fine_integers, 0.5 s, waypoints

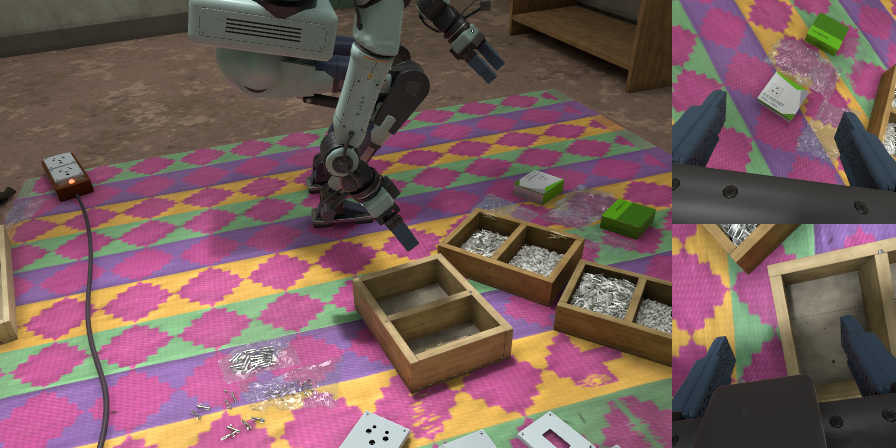R 77 -442 174, 48 11 -87, 23 -97 0, 94. L 416 -2 327, 61 -36 -71, -50 -86 0, 94. Camera -115 -1442 829, 6 85 -53, 99 -12 -8
7686,-44166,17394,-29624,-3384,-7843,9400,41584,-245,32734,26351,-7085,10941,9400

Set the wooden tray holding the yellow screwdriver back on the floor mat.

7542,-44268,18383,-29592,-3398,-7860,9400,41582,-243,32737,26351,-7085,10940,9400
